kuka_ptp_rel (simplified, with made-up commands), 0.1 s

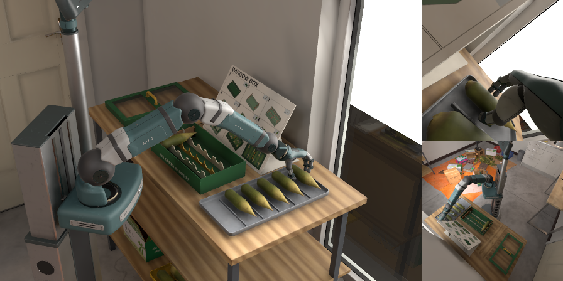R joints -37 59 72 -1 -12, 657 466 894, 25 4 -97, 67 71 21, 50, tips 15 15 125, 24 79 125, 6 79 126. Torso joints 655. Base. Camera 772 -1388 2199, -20 82 -54, 97 24 0

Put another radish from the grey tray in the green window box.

PTP_REL {A1 -0.02, A2 0.05, A3 0.00, A4 -0.04, A5 0.02}
GRIP(50.0)
